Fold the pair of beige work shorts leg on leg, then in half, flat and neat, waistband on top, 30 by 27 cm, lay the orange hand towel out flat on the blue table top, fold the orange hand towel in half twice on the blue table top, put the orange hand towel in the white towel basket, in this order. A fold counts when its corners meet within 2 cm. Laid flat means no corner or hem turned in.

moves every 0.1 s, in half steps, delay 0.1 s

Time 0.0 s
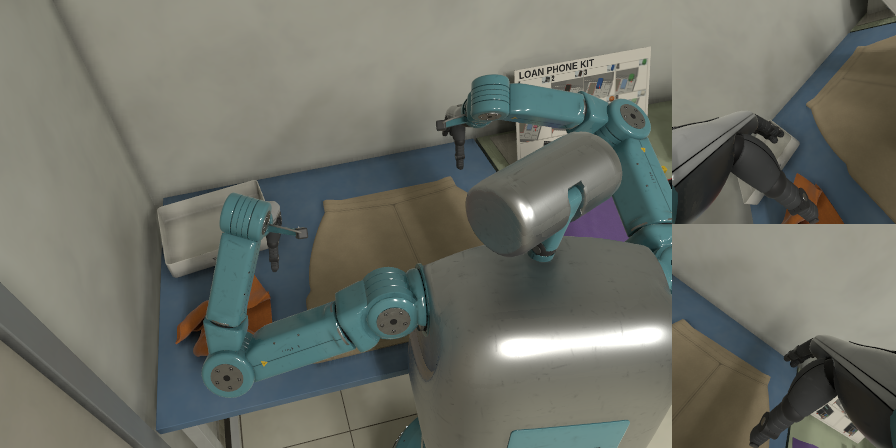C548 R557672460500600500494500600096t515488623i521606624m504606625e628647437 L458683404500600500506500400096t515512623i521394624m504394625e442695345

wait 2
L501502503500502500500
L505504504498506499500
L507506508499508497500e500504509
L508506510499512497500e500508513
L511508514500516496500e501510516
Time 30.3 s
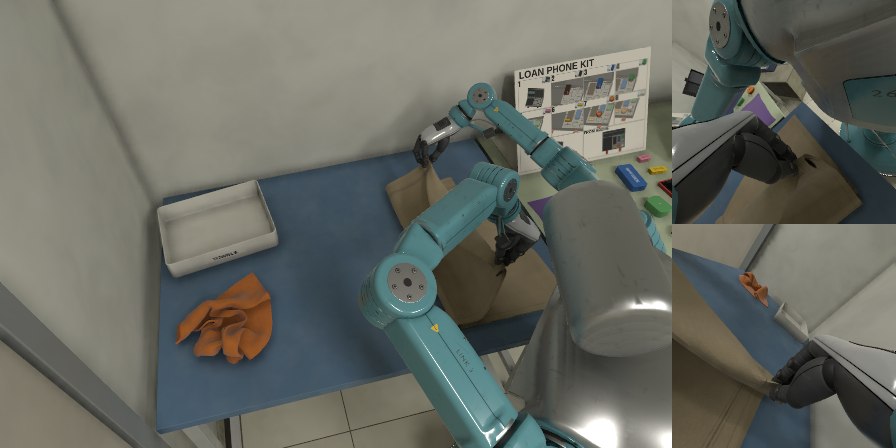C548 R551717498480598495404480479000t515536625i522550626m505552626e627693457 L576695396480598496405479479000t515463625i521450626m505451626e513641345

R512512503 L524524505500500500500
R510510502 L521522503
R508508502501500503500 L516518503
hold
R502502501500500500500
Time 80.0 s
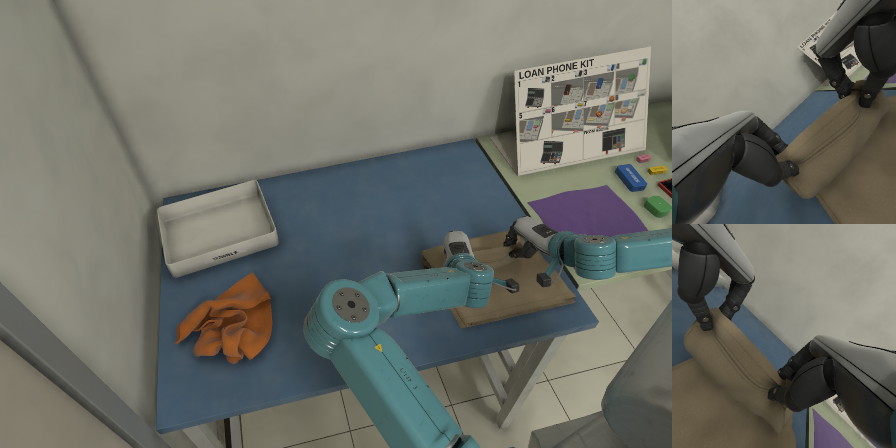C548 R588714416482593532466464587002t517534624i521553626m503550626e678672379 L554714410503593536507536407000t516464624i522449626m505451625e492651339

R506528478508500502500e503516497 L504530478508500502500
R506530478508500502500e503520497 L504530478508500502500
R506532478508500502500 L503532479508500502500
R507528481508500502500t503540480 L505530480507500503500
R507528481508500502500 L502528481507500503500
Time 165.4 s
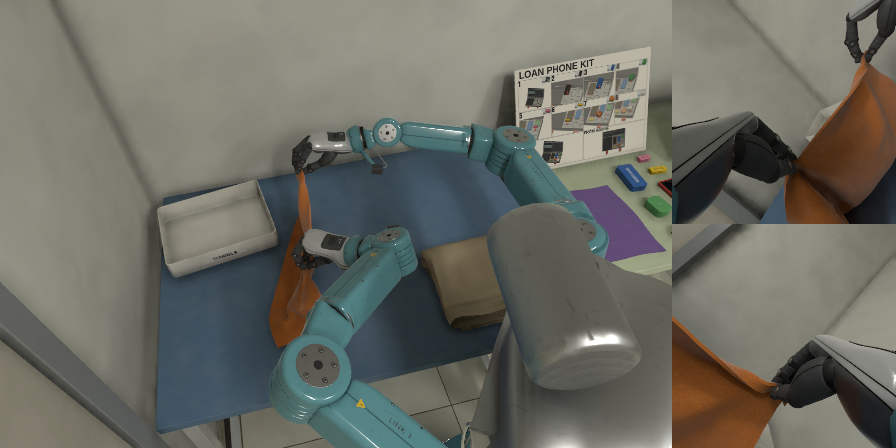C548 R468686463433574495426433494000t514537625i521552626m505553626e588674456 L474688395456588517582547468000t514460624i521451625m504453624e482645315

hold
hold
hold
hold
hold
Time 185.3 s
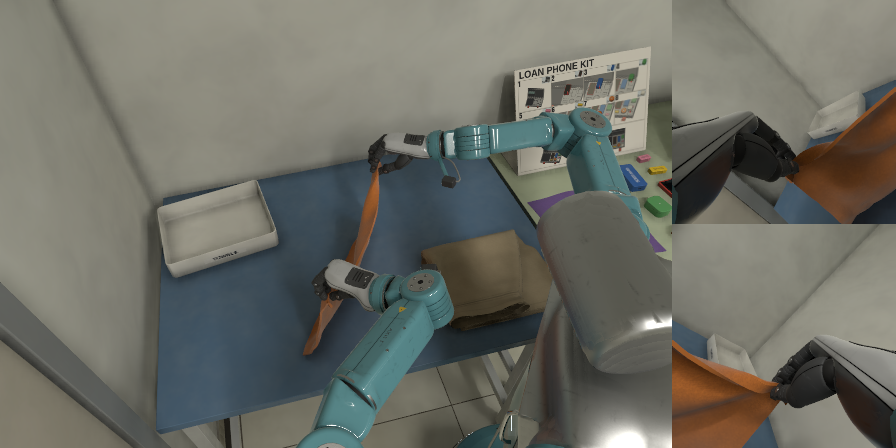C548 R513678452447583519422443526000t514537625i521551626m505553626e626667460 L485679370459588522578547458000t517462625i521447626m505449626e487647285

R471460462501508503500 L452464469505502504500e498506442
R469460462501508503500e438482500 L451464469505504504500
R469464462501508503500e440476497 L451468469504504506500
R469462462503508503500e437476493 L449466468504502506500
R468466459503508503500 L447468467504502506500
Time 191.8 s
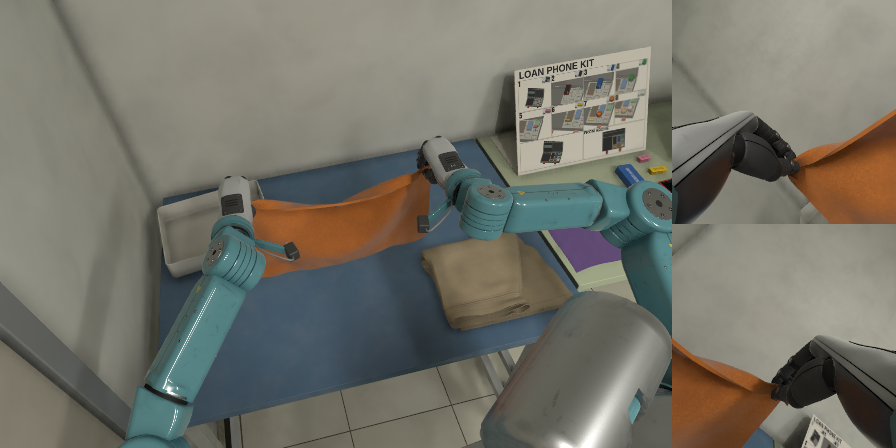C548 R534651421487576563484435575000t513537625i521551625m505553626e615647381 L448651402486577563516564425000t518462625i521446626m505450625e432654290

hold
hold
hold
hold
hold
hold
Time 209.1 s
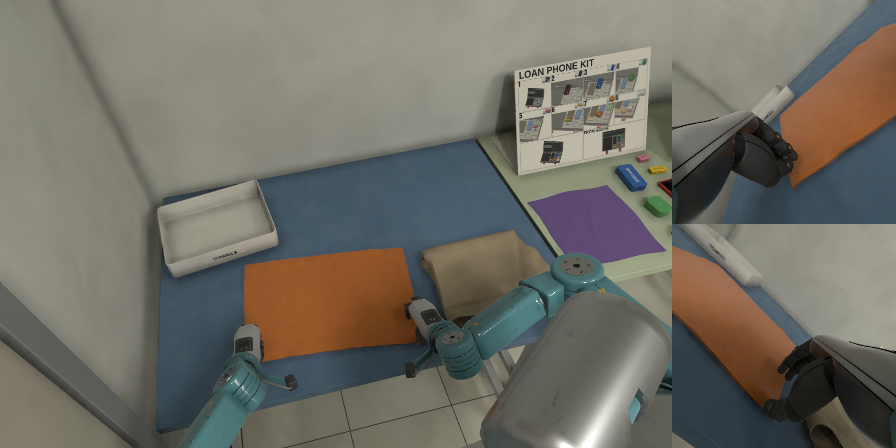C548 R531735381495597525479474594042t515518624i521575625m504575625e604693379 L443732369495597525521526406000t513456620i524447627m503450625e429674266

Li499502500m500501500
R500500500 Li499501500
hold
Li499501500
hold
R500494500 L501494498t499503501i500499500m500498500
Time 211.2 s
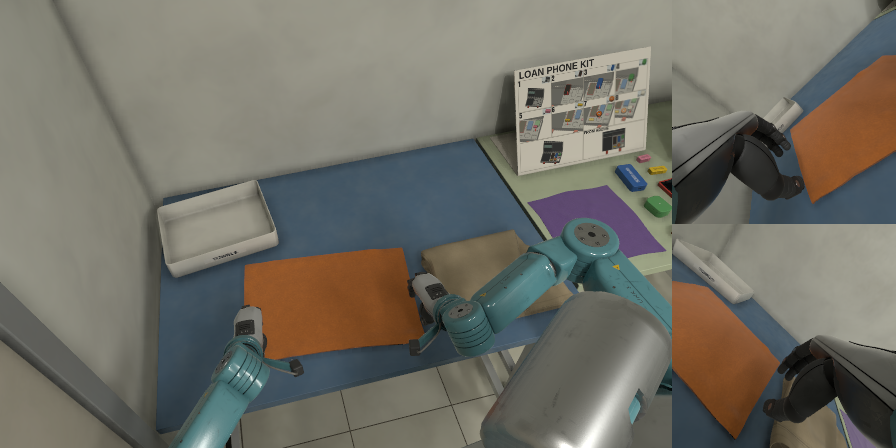C548 R531711380495597525479474594042t515518624i521575625m504575625e602671382 L448711366495597525521526406042t514482624i521425625m504425625e429670262

hold
R499500502t500497500i500503500m500503500 L502500501t500503500i500496500m500496500
R503500512500496500500t500495500i500505500m500505500e514484502 L512500508500496500500t500505500i500495500m500495500
R505502527498492499500e528470506 L525502514498492499500
R509502537496490498500e539474507 L536502521496488498500e497498549
R509504542495486497500 L542502524495486497500
R511502547495484496500 L547502526495486497500
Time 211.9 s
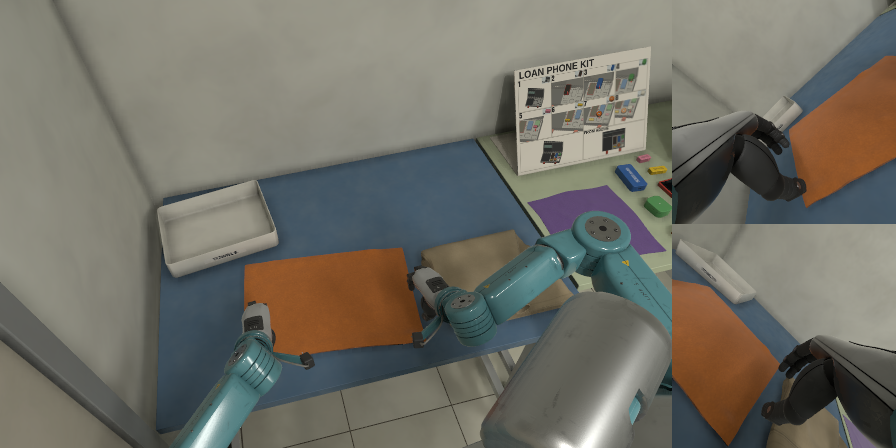C548 R532711386494597523473476593051t515514624i521580625m504580625e609667383 L454711369494597523527524407051t515486624i521420625m504420625e429670271

R512504552495484496500 L553504529495484497500
R512504556495482497500 L556504532495482496500
R515504559495480497500 L559504534495480496500
R515504562495480497500 L564506534495480497500
R515504564495480497500 L565504536493480497500e532498598
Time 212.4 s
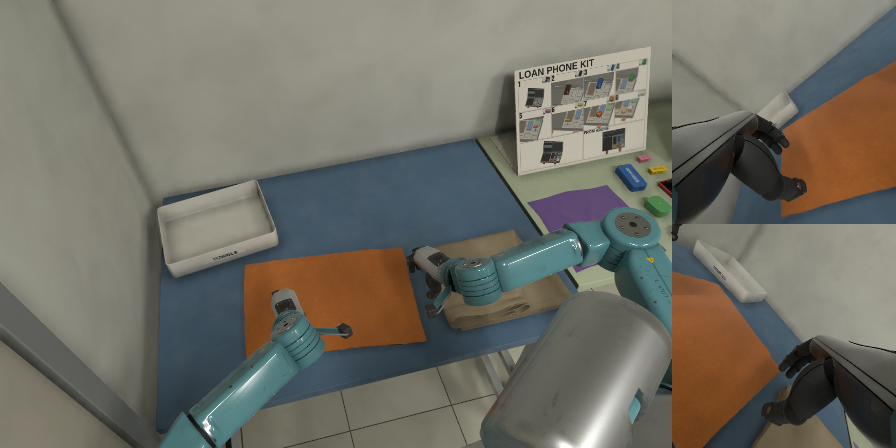C548 R535712399495598518459481589051t515514624i521580625m504580625e620667384 L466712376494598518541519411051t515486624i521420625m504420625e431671289

R516504567495480497500 L565504536494480495500e543496599
R515504568495478497500 L567504537494478495500e549498595
R515504568495478497500 L568506538495478497500e555500591
R515504568494478495500 L568504538495480497500
R516504567494480495500 L567506537493480497500
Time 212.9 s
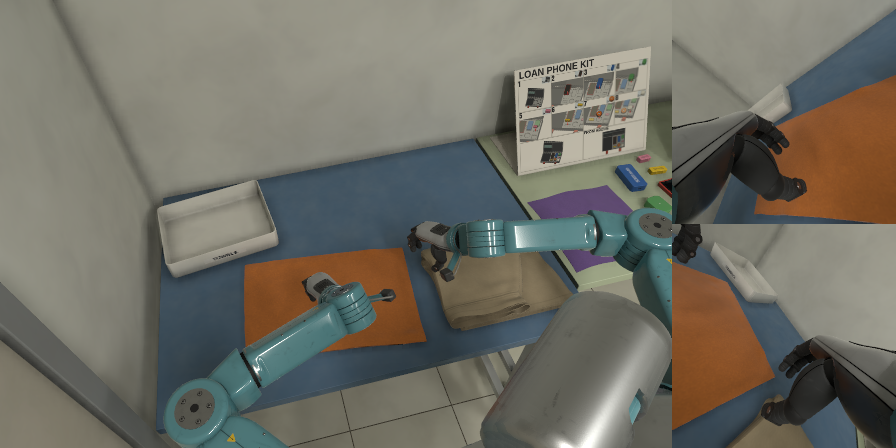C548 R539713418495599511440488580051t515514624i521580625m504580625e630667383 L486713386495599511559512420051t515486624i521420625m504420625e446671318

R514504566495480497500 L565506536494480495500
R515504564495480497500 L563504535495480496500
R514504561495480496500 L560504532495480496500
R512504556497480497500 L556504530495482496500e566490548
R512504552497482497500 L553504529495484497500e564476543
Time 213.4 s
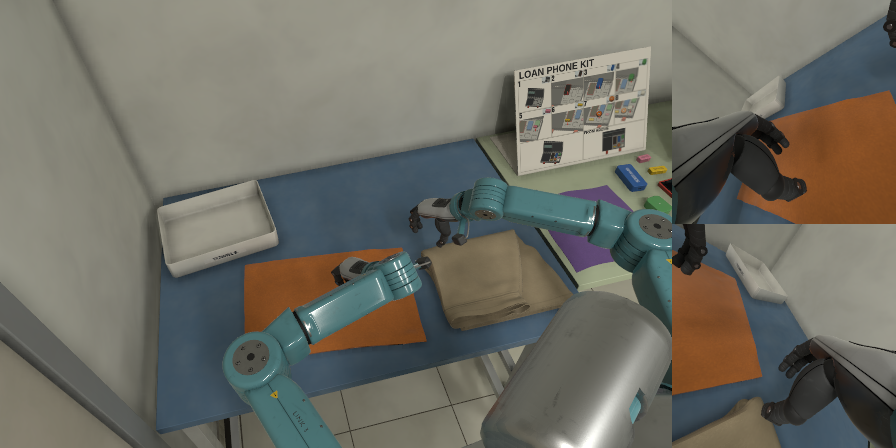C548 R543714434498600504427495568051t515514624i521580625m504580625e627669383 L502715395498600504574505432051t515486624i521420625m504420625e464672334

R511504549497484497500 L548502529496484498500e561476535
R510504546497486497500 L544504525497486497500e557482529
R508502539497488497500 L538502522497488497500e551480523
R506502529496490498500 L532502517497490497500e543486517
R503502517 L517500510
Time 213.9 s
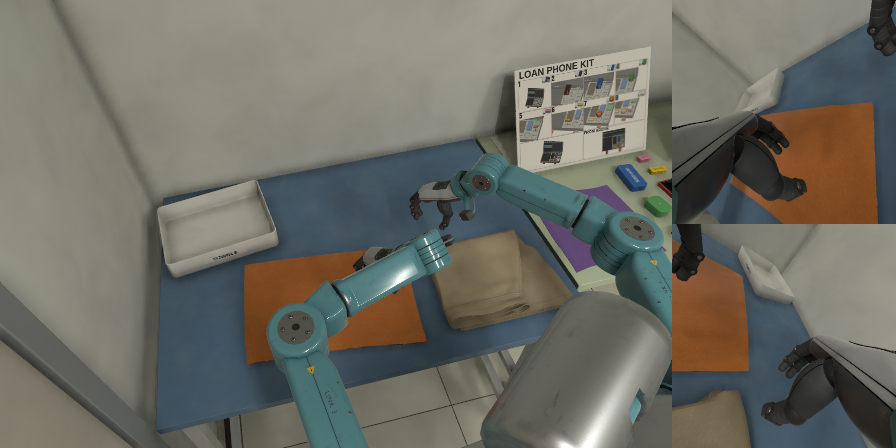C548 R546715445500600501419499558051t515514624i521580625m504580625e620670384 L513715401500600501581501442051t515486624i521420625m504420625e476667341

R501500507 L505500503
hold
hold
hold
B501499503
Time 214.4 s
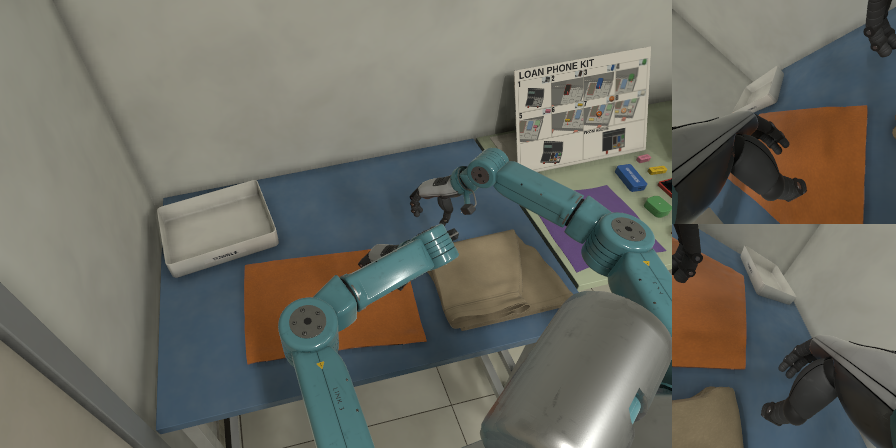C548 R546715447500600500417500556051t515514624i521580625m504580625e617670384 L516715402500600500583500444051t515486624i521420625m504420625e479666342

B504497511
B507493522
B511490534
B514487545
B518484555
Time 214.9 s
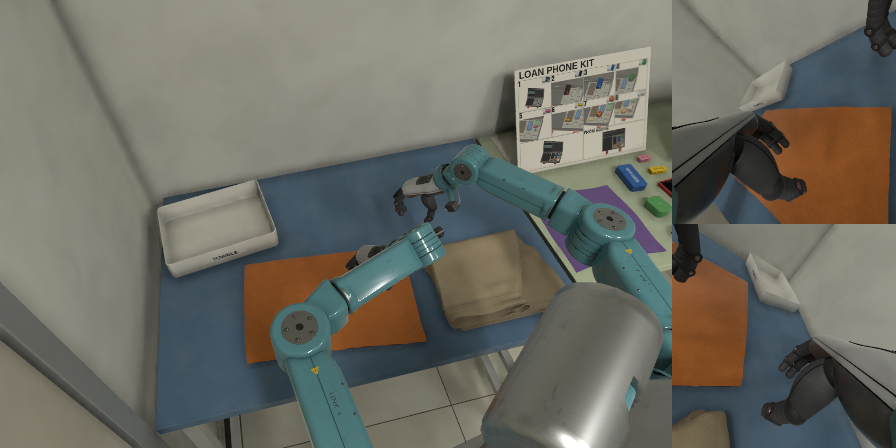C548 R531715450500600500412500548051t515514624i521580625m504580625e607670394 L505715401500600500588500452051t515486624i521420625m504420625e474666338

B520482563
B522481569
B524480573
B525479576
B525479577
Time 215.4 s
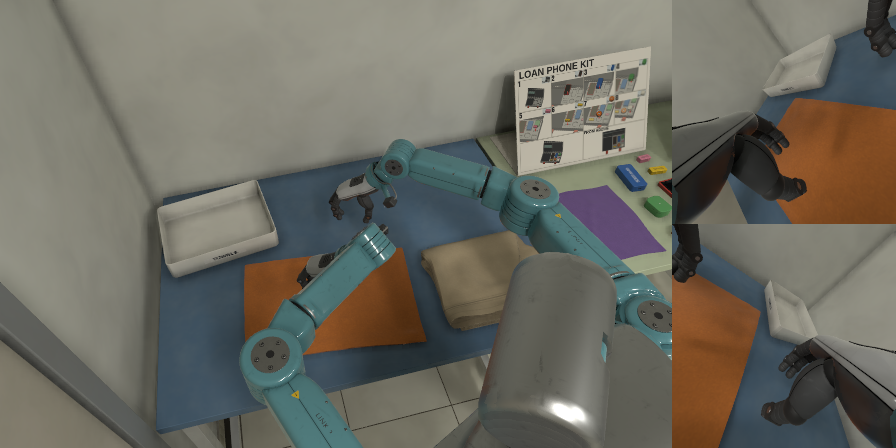C548 R489715448500600500403500523051t515514624i521580625m504580625e578670415 L476715395500600500597500477051t515486624i521420625m504420625e464666326

B525479576
B524480572
B522481567
B520483561
B517485554
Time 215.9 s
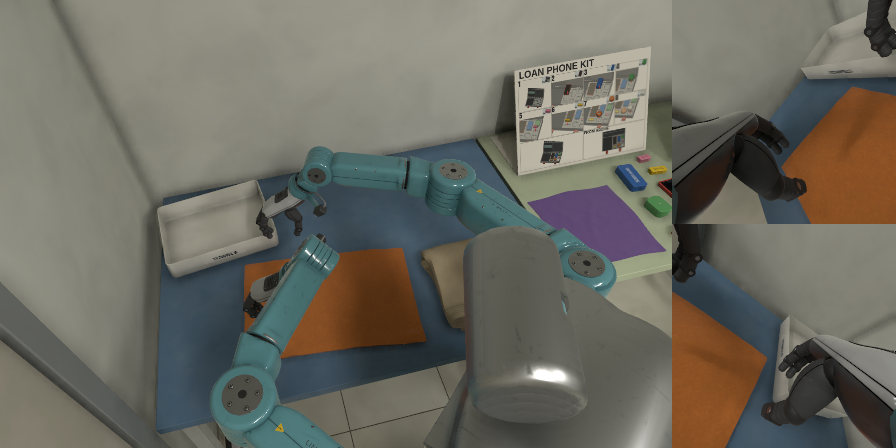C548 R448715436500600500400500497051t515514624i521580625m504580625e543670427 L450716382500600500600500503051t515486624i521420625m504420625e457666311

B514488544
B511491533
B507494521
B503497510
hold
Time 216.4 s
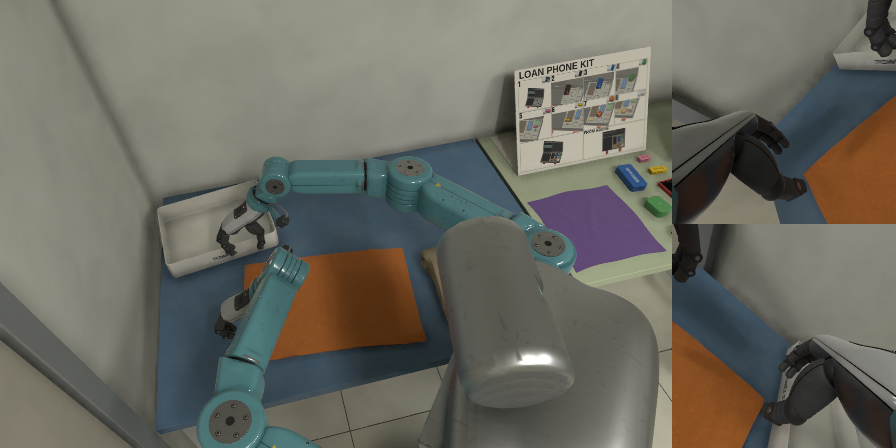C548 R433716428500600500401500486051t515514624i521580625m504580625e528670429 L441716374500600500599500514051t515486624i521420625m504420625e455666305

hold
hold
hold
R498510499 L497510501
R497522501 L497522501
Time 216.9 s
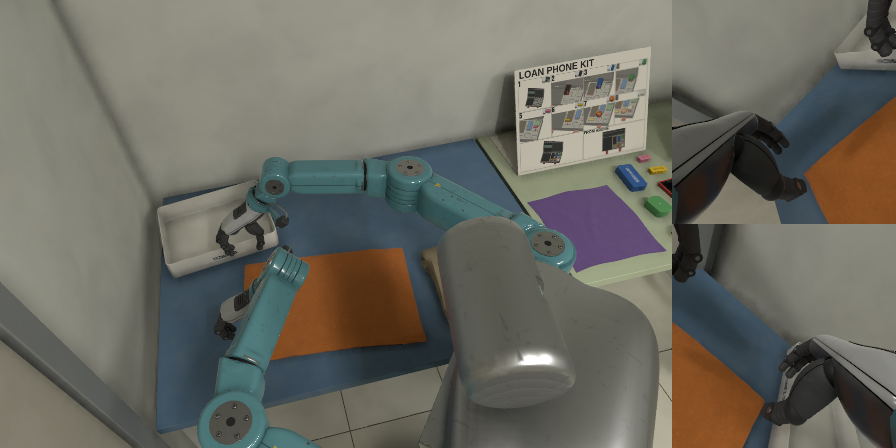C548 R433716428500600500401500486051t515514624i521580625m504580625e528671429 L441716374500600500599500515051t515486624i521420625m504420625e455667305

R495532502501500498500 L496532500501500498500
R495536502 L495536502
R496540500501500498500 L493540501501500498500
R497544501501500498500 L495544502
R497546501 L496546500499500497500
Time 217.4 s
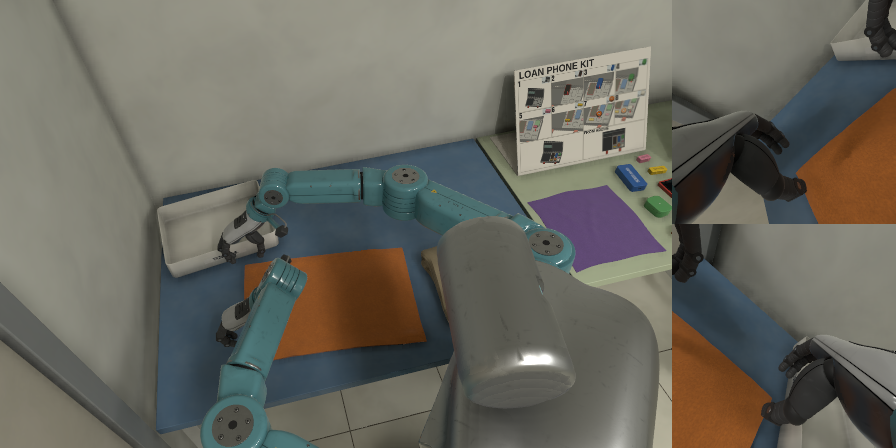C548 R432726428501600500401501486051t515514624i521580625m504580625e526676427 L439726374502600501599498515051t515486624i521420625m504420625e455672305

R497546501501500498500 L497546501
R498542499 L499542502
R500540500 L500538500e502514501
R500534500 L500534500
R500528500 L500526500
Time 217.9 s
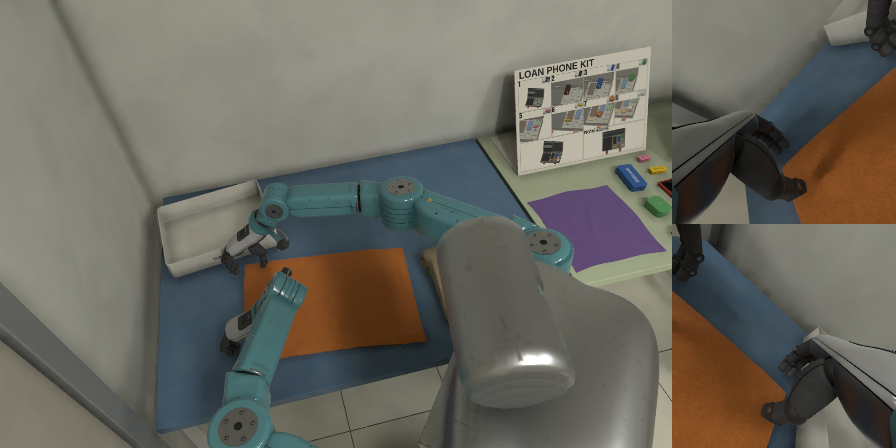C548 R431737428502600501401502486051t515514624i521580625m504580625e524681425 L439737375503600500599498515051t515486624i521420625m504420625e456677306

L500516500
R500504500
R500500500
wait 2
R500502500 L500502500
R500506500 L500504500
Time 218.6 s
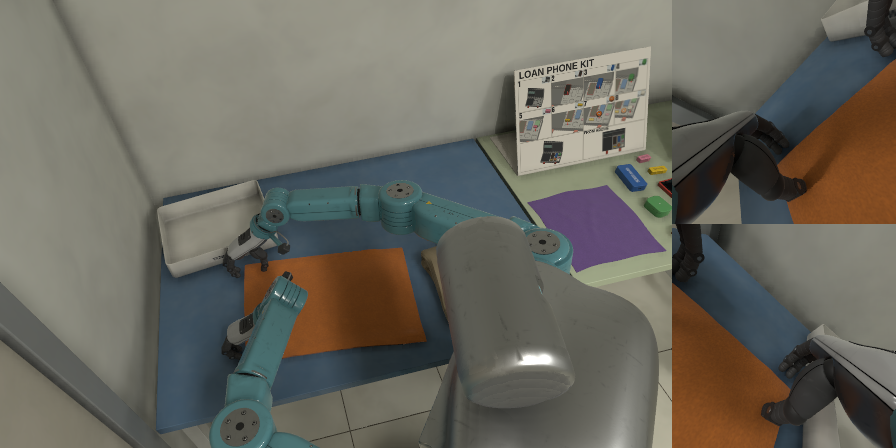C548 R431739428502600501401502486051t515514624i521580625m504580625e524682424 L439739375503600500599498515051t515486624i521420625m504420625e456679306

R500508500 L500506500
R500506500 L500506500
hold
L500504500
hold
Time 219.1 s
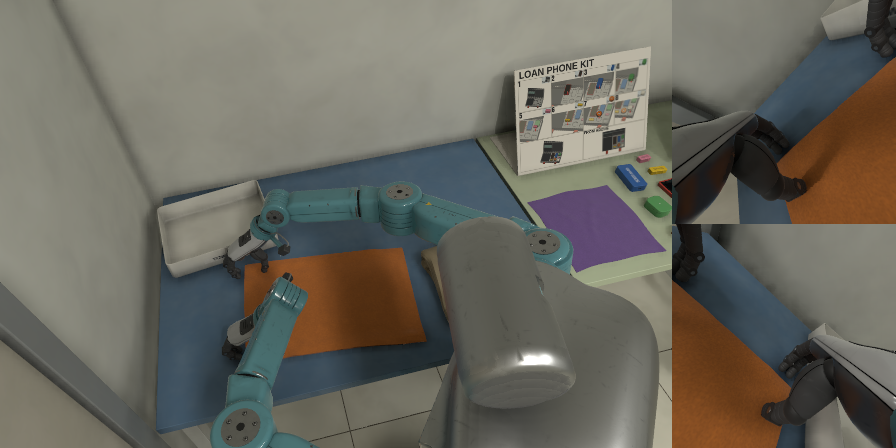C548 R431740428502600501401502486051t515514624i521580625m504580625e524683424 L439740375503600500599497515051t515486624i521420625m504420625e456679306

hold
R502504501t500506500i500495500m500495500 L503504499t500494500i500505500m500505500
R504504502 L506504501
R505504503t500506500i500495500m500495500 L506504501t500494500i500505500m500505500
R506504501t500505500i500496500m500495500 L506504501t500495500i500504500m500505500
R506504501i500496500m500495500 L504504500t500496500i500504500m500505500
R505504503t500504500i500496500m500495500 L506504501t500496500i500504500m500505500
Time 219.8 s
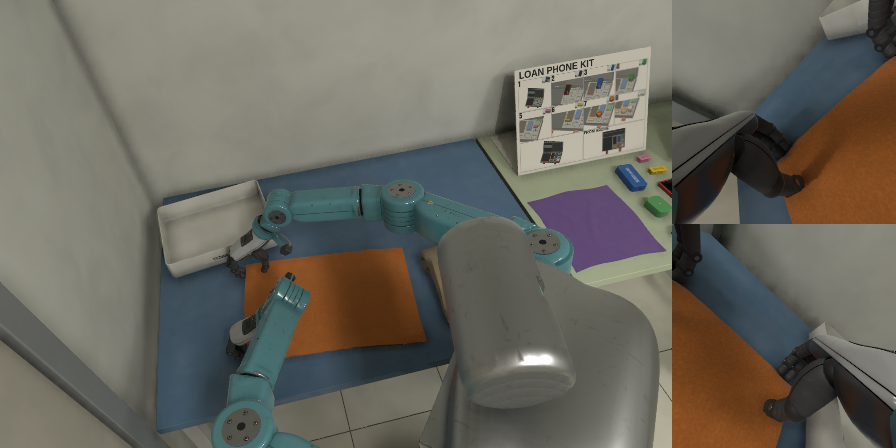C548 R433740428502600501401502486039t515519624i521574625m504573625e525683425 L440740375503600500599497515038t515480624i521427625m504427625e456679306

R505504503t500504500i500496500m500495500 Lt500496500i500504500m500505500
R505504503t500504500i500496500m500495500 L505506503t500496500i500504500m500505500
R506504501t500504500i500496500m500495500 L506506501t500496500i500504500m500505500
R506504501t500504500i500496500m500495500 L506504501t500496500i500504500m500505500
R505504503t500504500i500496500m500495500 L504504500t500496500i500504500m500505500
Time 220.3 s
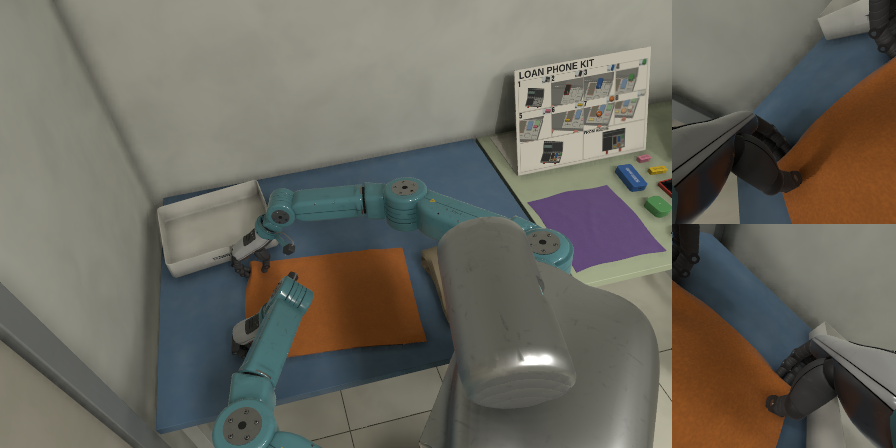C548 R434740429502600501401502486025t515525624i521567625m504564625e527683428 L442740375503600500599497515024t515474624i521433625m504436625e456680307

R505504503t500504500i500496500m500495500 L506504501t500496500i500504500m500505500
R505504503t500504500i500496500m500495500 L506506501t500496500i500504500m500505500
R506504501t500504500i500496500m500495500e506494507 L506506501t500496500i500504500m500505500
R506504501t500504500i500496500m500495500 L504504500t500497500i500504500m500505500
R505504503t500503500i500496500m500495500 L504504500t500497500i500504500m500505500
